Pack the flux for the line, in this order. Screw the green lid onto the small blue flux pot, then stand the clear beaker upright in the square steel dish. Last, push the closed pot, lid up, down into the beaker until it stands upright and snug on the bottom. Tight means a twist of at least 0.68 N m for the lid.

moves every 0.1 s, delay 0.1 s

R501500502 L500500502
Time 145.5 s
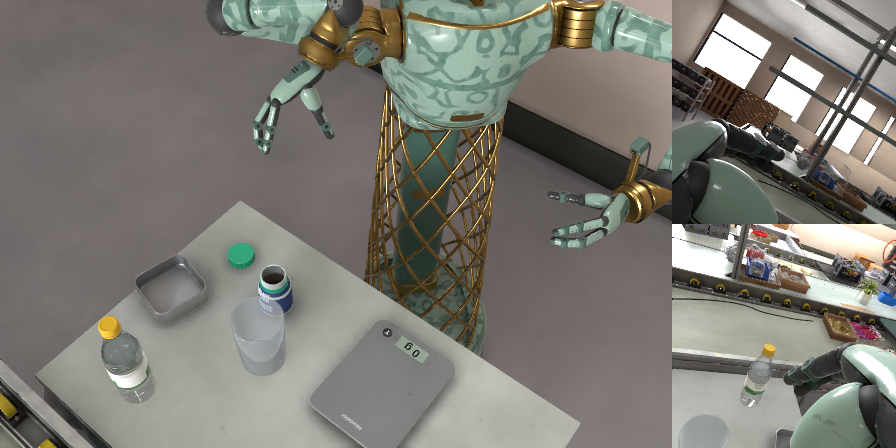C551 R484689447511591460405497468081t513490603i518589604m503590605e457669498 L582711429401510513515521597081t513510603i518411604m503411605e648680483

R500499501
R499497500498499499500
R498495498495498498500
R496491496491498498500
R494487494488498497500
R491484494485497496500
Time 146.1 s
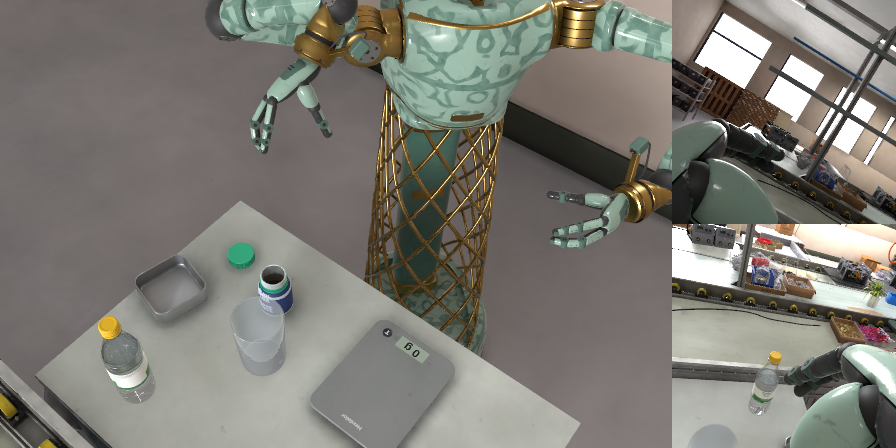C551 R483687445514588454406497466081t513490603i518589604m503590605e456672499 L582711429401510513515521597081t513510603i518411604m503411605e648680483

R487480494482498496500
R482478495480500495500
R477477497478501495500 L501500501
R472478501477504495500
R467481505477507494500
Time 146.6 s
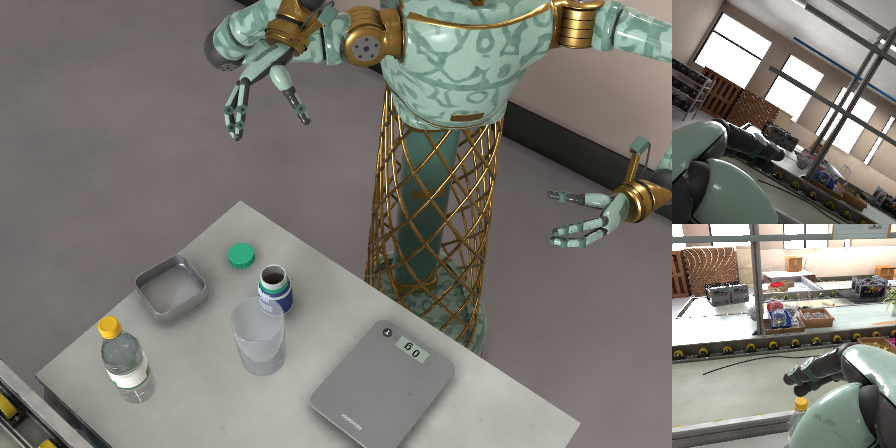C551 R475675441522565427406493466081t513490603i518589604m503590605e454689499 L582711429401510513515521597081t513510603i518411604m503411605e648680483

R462487508477510493500e512544488
R458495511479513492500e518545482
R458505514483515491500e522542480
R459516515487516489500e527538479
R462527514491517487500e532534478
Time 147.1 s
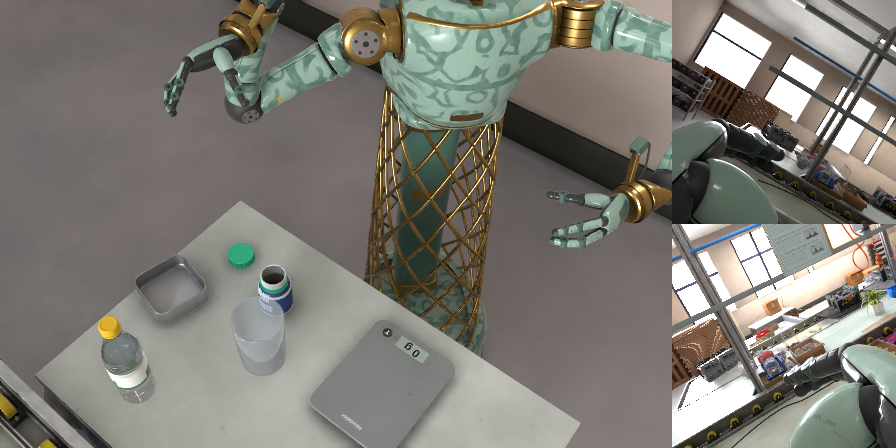C551 R450670445509526404401499490081t513490603i518589604m503590605e464716489 L582711429401510513515521597081t513510603i518411604m503411605e648681483

R467537513495516485500e536530477
R475545510499515484500e539524477
R485550507503513484500e540519477
R494552504505510484500e540513479
R502552501507506484500e539508481
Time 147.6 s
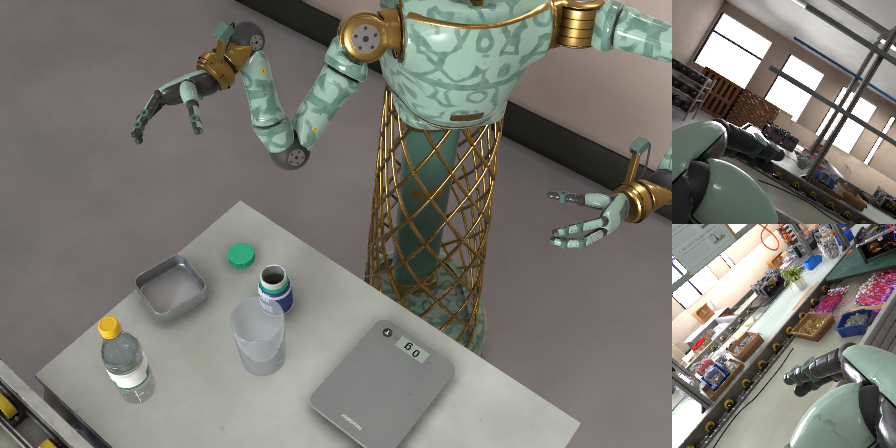C551 R436690450491520403404525514081t513490603i518589604m503590605e481727478 L582711429401510513515521597081t513510603i518411604m503411605e648680483

R508549499509504484500e536504484
R513543498509502486500e532501487
R515536498508500488500e529499489
R515529499507499490500e524498492
R512522499506499493500e518498495
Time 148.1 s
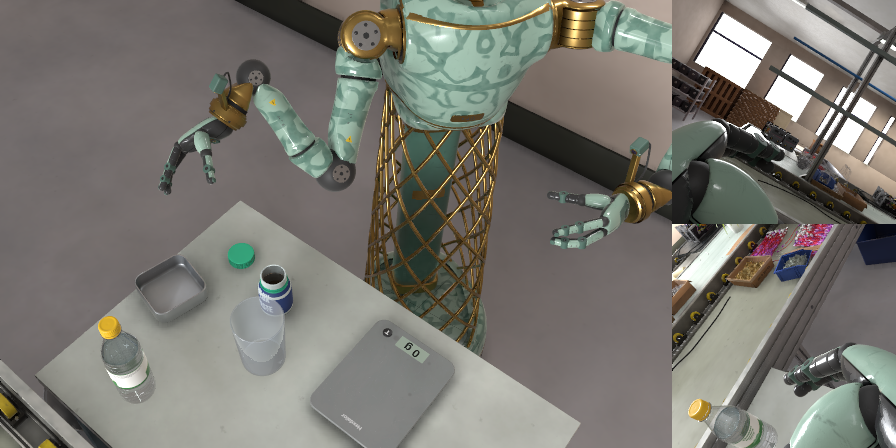C551 R440716449493536407415547525081t513490603i518589604m503590605e499729470 L582711429401510513515521597081t513510603i518411604m503411605e648680483

R509514500504499496500e512499497
R505507500502499498500e507499498
R501502501501500499500
hold
hold
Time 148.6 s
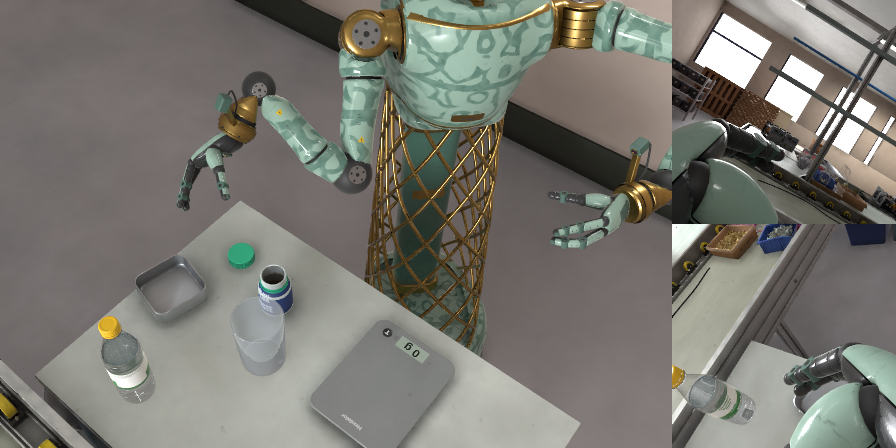C551 R445724448497543410419552527081t513490603i518589604m503590605e505729468 L582711429401510513515521597081t513510603i518411604m503411605e648680483

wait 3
R500499502
hold
hold
R500500502
R499500503499501499500
R495498505498505497500
R488497509495511495500
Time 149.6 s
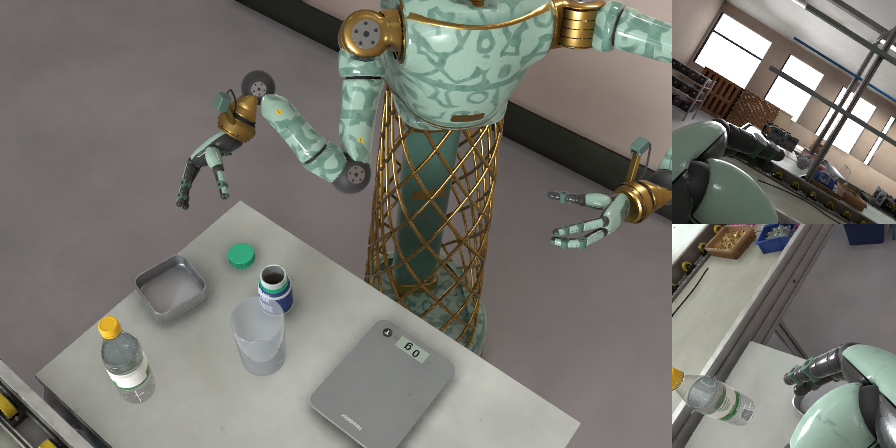C551 R444723449496542409420553528081t513490603i518589604m503590605e504728468 L582711429401510513515521597081t513510603i518411604m503411605e648680483

R481497514492518492500e497487489
R477497520490525488500e495480484
R475500526488530484500e493476482
R476506530485535480500e491472483
R479512534483538476500e490468483
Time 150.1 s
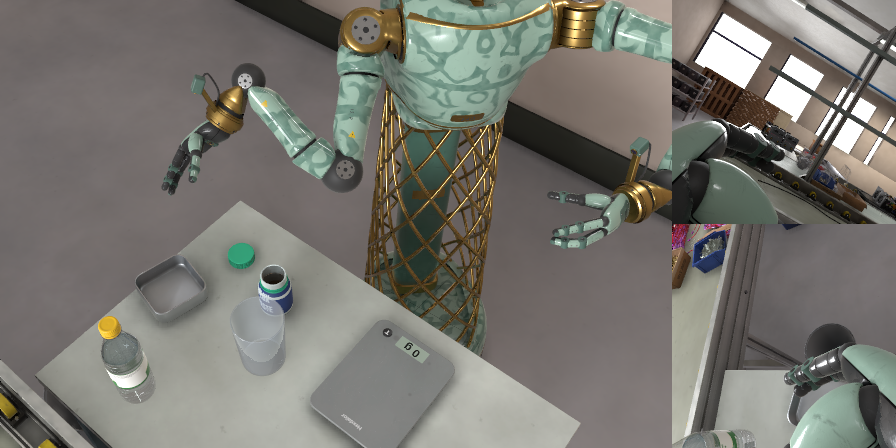C551 R433722457469530410446572543081t513490603i518589604m503590605e500720462 L582711429401510513515521597081t513510603i518411604m503411605e648680483

R486520535483540472500e488463485
R496529533483540468500e487458487
R508535528484539465500e487458491
R520539519485536462500e486458496
R530539507487532460500e485456500
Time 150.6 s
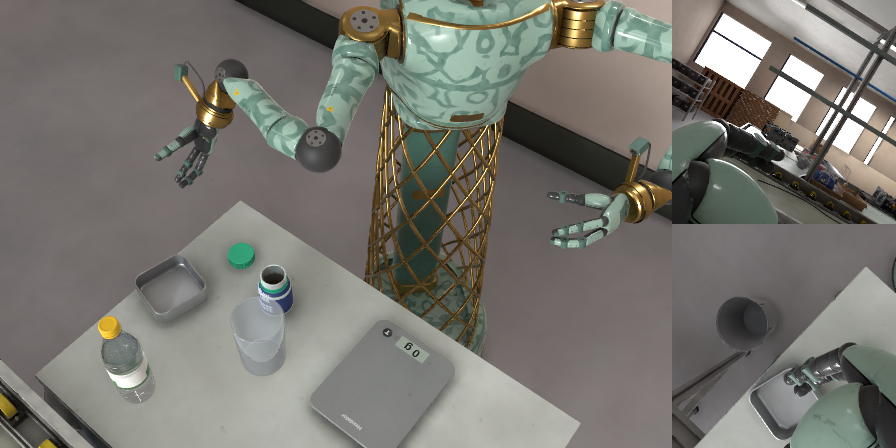C551 R427735475428536441524593527081t513490603i518589604m503590605e491699455 L582711429401510513515521597081t513510603i518411604m503411605e648680483

R538536496489527460500e485456505
R544529486490521461500e484460510
R547521478492515463500e485465513
R546513474493509466500e486468515
R543504473494505470500e486472518
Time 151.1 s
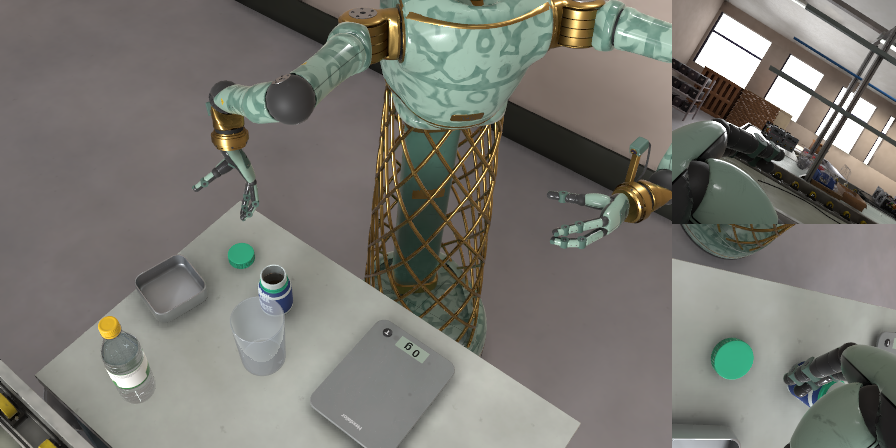C551 R448754471446575461584551483081t513490603i518589604m503590605e482677459 L582711429401510513515521597081t513510603i518411604m503411605e648680483

R538498474495501475500e488478517
R533494476495499480500e490484515
R527492479495498484500e491488513
R520492484496498488500e492492511
R513494489497498492500e495495508
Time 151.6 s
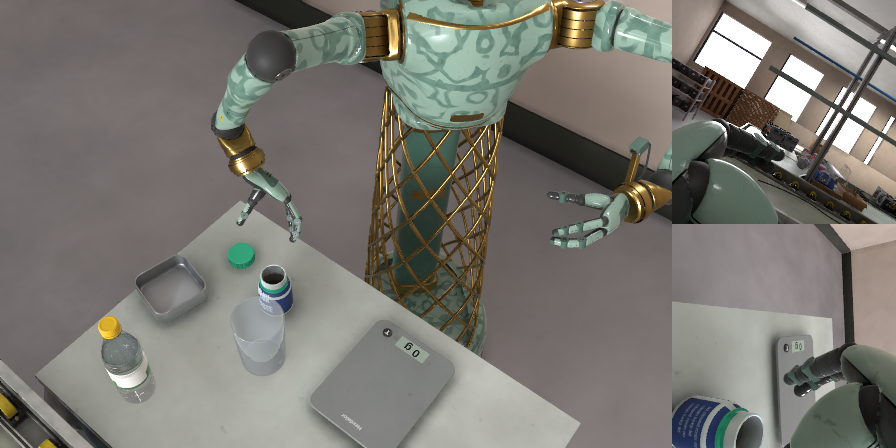C551 R470753455484587453597506478081t513490603i518589604m503590605e474664470 L582711429401510513515521597081t513510603i518411604m503411605e648680483

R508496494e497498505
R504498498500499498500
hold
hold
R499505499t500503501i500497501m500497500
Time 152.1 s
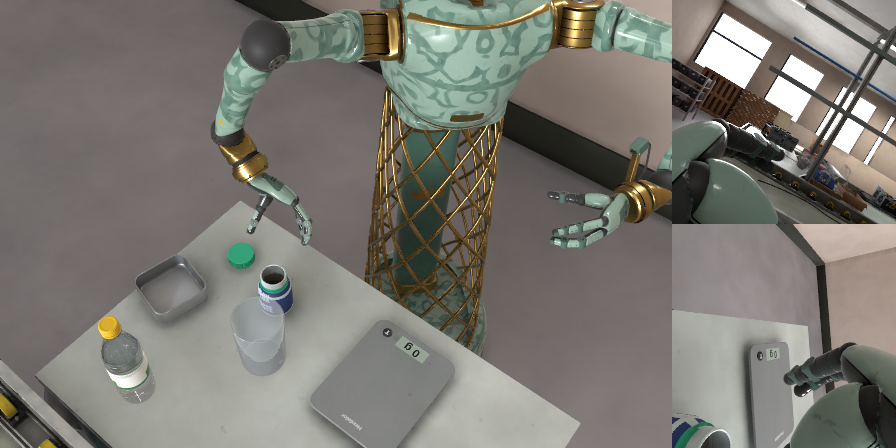C551 R473752453490587452598500480081t513490603i518589604m503590605e474664471 L582711429401510513515521597081t513510603i518411604m503411605e648680483

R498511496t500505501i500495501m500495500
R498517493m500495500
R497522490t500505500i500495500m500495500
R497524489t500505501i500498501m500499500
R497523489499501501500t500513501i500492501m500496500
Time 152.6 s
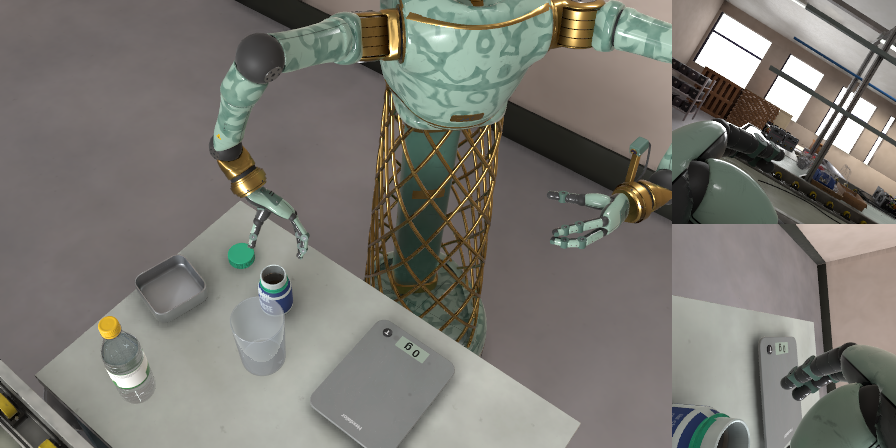C551 R471760449490587451598499480076t513495604i518583605m503584605e471670470 L582711429401510513515521597081t513510603i518411604m503411605e648680483

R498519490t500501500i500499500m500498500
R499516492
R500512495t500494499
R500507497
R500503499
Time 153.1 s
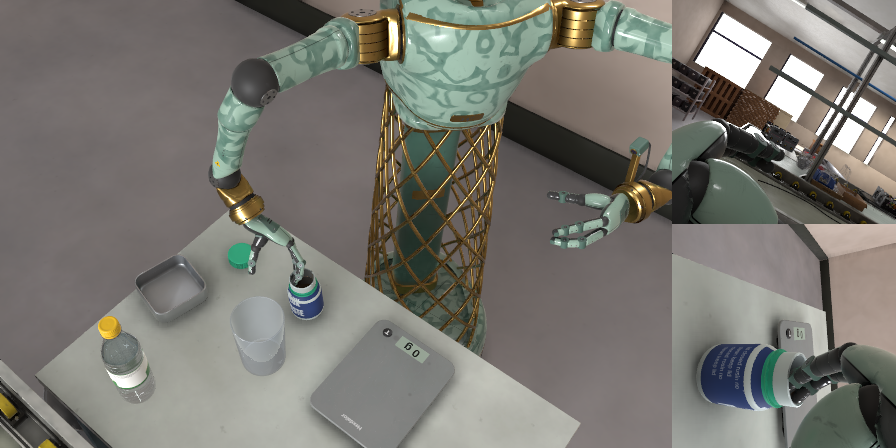C551 R470770443489587451598500479071t513498605i518581606m503582605e468681469 L582711429401510513515521597081t513510603i518411604m503411605e648680483

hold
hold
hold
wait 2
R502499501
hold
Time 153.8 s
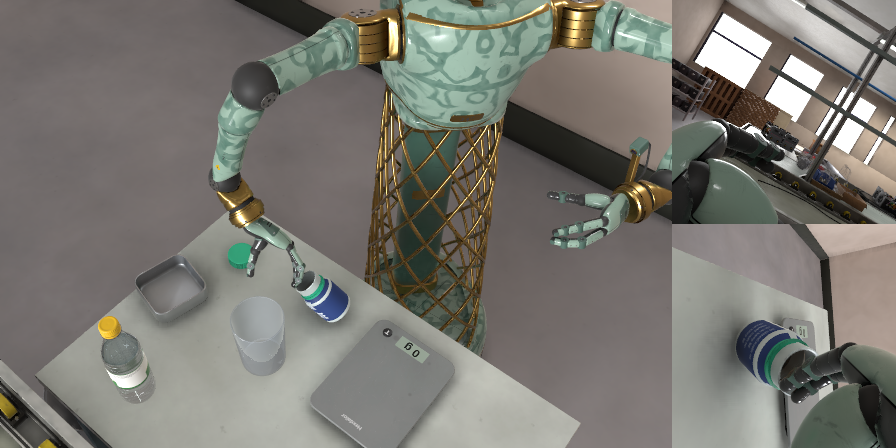C551 R470771443489586451598500479072t513497604i518581606m503582605e468681469 L582711429401510513515521597081t513510603i518411604m503411605e648680483

hold
hold
R501497503
R501493505
R502487508
R503482511
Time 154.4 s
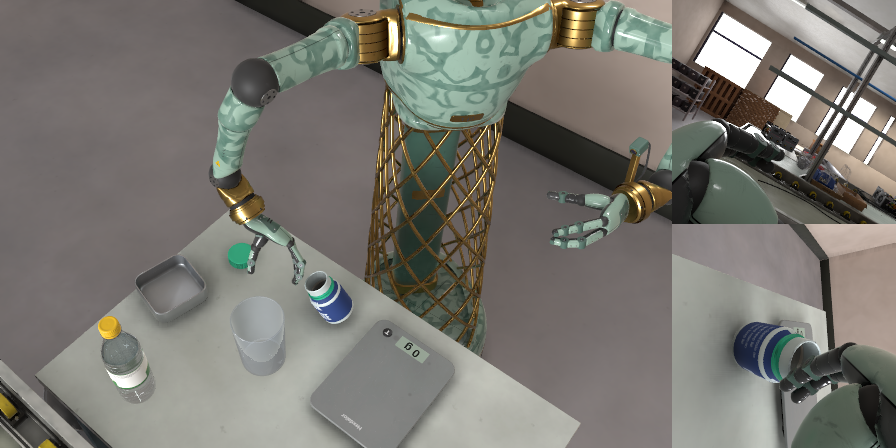C551 R470769444489586451598500479072t513497604i518581606m503582605e469679469 L582711429401510513515521597081t513510603i518411604m503411605e648680483

R504480512
R503481512
R502486509
R502491506
R501495503
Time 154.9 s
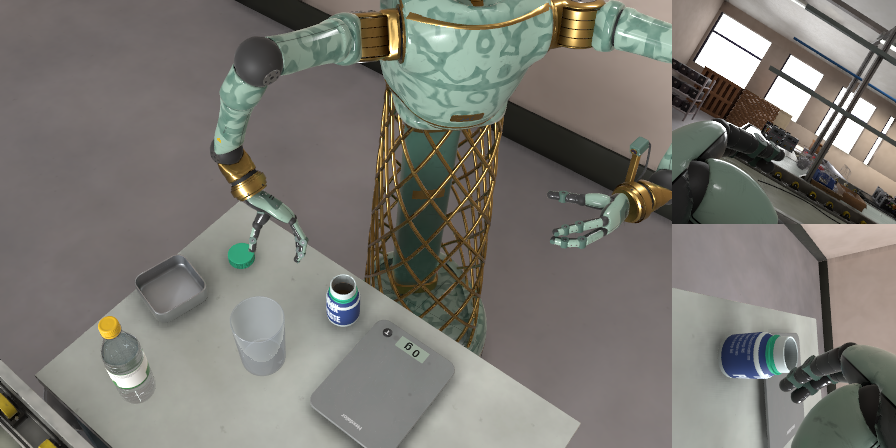C551 R471759449489586451598500479072t513497604i518581606m503582605e470670470 L582711429401510513515521597081t513510603i518411604m503411605e648680483

hold
R501500501
hold
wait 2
R507499501
R515498500
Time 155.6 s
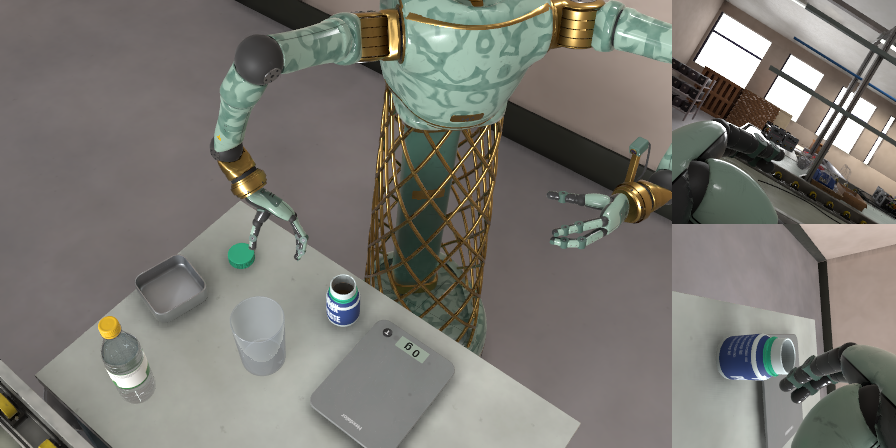C551 R472759449489586451598500479072t513497604i518581606m503582605e471669470 L582711429401510513515521597081t513510603i518411604m503411605e648680483

R526497498e507492497
R536496497e509490497
R543496497
R545497496
R541499495500499499500
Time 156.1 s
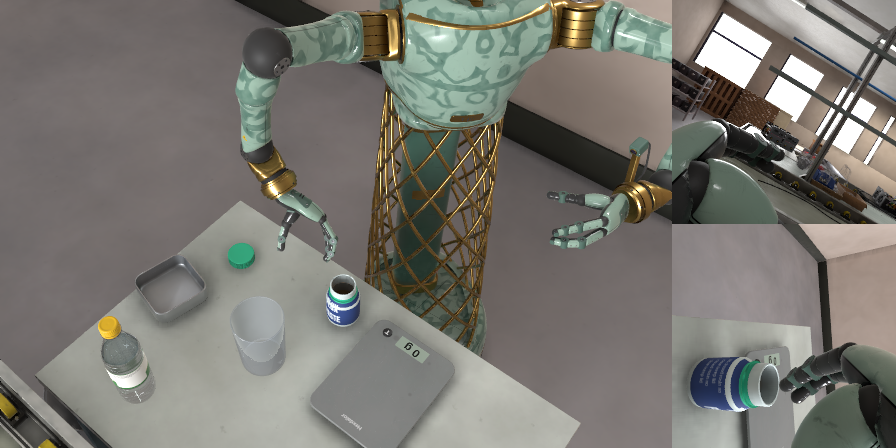C551 R489757447489586451598501478072t513497604i518581606m503582605e476665468 L582711429401510513515521597081t513510603i518411604m503411605e648681483

R535502495
R524504495
R513505497
R505503499
hold
